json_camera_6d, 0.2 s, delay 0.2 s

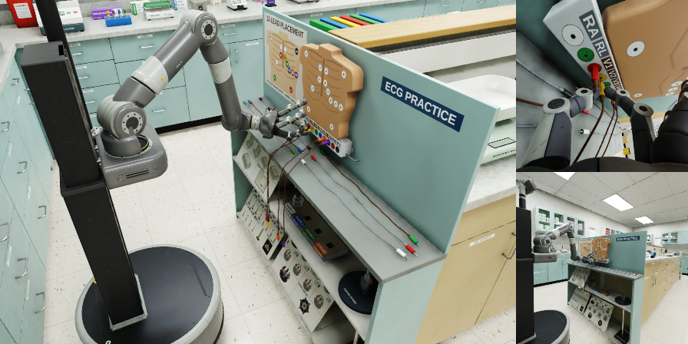R 177 -168 1522, 99 15 -4, 5 -53 -85, 4, tips 0 -15 175, 30 127 154, 0 13 178, -30 127 155. Base. Camera 1580, -2 -83 -56
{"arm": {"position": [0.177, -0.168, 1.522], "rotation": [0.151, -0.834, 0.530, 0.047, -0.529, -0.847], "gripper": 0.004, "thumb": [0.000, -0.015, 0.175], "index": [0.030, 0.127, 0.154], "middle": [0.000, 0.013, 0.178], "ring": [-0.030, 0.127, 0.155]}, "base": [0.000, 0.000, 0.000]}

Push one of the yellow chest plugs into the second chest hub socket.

{"arm": {"position": [0.175, -0.167, 1.520], "rotation": [0.112, -0.865, 0.489, 0.063, -0.485, -0.872], "gripper": 0.000, "thumb": [0.000, 0.012, 0.161], "index": [0.030, 0.128, 0.154], "middle": [0.000, -0.028, 0.153], "ring": [-0.030, 0.127, 0.155]}, "base": [0.000, 0.000, 0.000]}
